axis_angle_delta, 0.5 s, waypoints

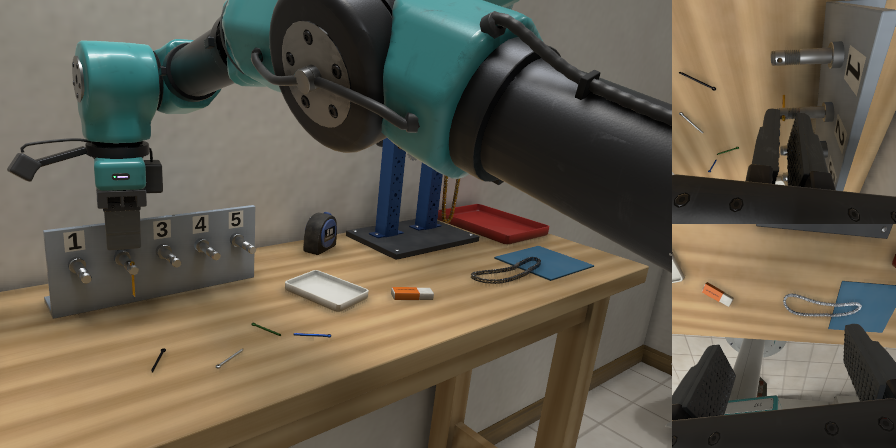R 632 -357 254, 0 0 -100, 0 -100 0, 94. L 842 129 115, 0 0 -100, 88 -48 0, 11. Camera 246 477 347, 58 -76 -30, -78 -62 6

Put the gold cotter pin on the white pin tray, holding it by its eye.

right position: 0.0 0.0 0.0
left position: 0.2 0.2 -1.2; rotation: 0.04 -0.69 -0.72 0.2
